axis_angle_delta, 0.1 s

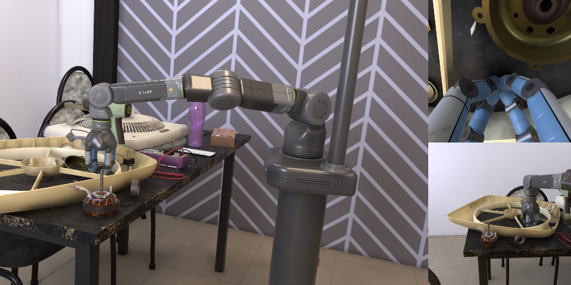R 665 219 16, 0 0 -100, -67 -74 0, 0, tips 0 -8 148, 9 0 148, 0 8 148, -8 0 148. Camera 251 1502 426, 5 -98 -21, -99 -7 8

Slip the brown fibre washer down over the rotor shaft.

position: 0.0 -0.1 -0.2; rotation: -0.87 0.25 -0.42 0.1; gripper: 0.0; thumb: 0.0 1.4 -0.8; index: -2.0 0.0 -1.2; middle: 0.0 -2.1 -1.2; ring: 2.0 0.0 -1.2
